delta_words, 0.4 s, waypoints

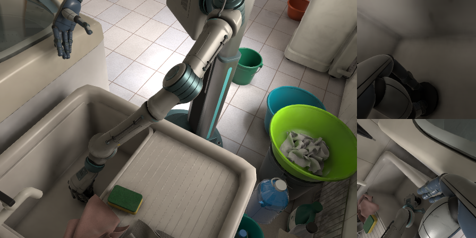R -250 553 705, 54 34 -77, -74 63 -23, 93, tips 15 -10 122, 21 103 119, 4 105 123, -13 105 119, -28 101 98. L -230 997 435, 12 98 -14, 83 -2 55, 8, tips 14 -34 122, 21 -58 122, 4 -56 122, -12 -52 120, -27 -54 107. Camera 1566, 8 78 62, 99 -11 0

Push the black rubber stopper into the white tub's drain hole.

R left 1 down 1 near 2 tipaway 0 L right 1 up 8 near 1 tipaway 0 close 2t501497499i500501500m500499500r500499500l500499500
